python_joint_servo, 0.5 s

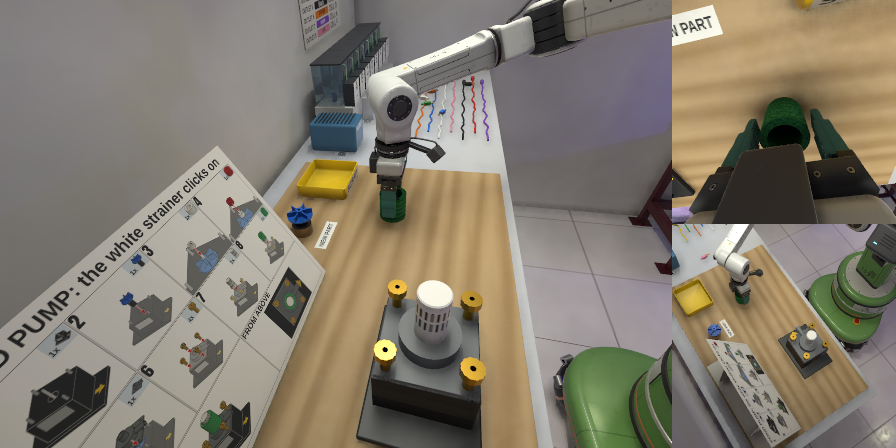R joints 74 73 -104 94 -109 78 -152, 742 -174 47, 0 0 -100, -7 -100 0, 73. Torso joints 452. Base. Camera 691 446 494, 23 -74 -63, -97 -21 -10
arm.servo_j([1.294, 1.268, -1.816, 1.633, -1.897, 1.356, -2.657])
arm.gripper.move(0.073)
torso.move(0.452)
base.move(0.000, 0.000, 0.000)

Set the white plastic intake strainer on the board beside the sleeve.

arm.servo_j([1.300, 1.341, -1.763, 1.708, -1.830, 1.416, -2.618])
arm.gripper.move(0.056)
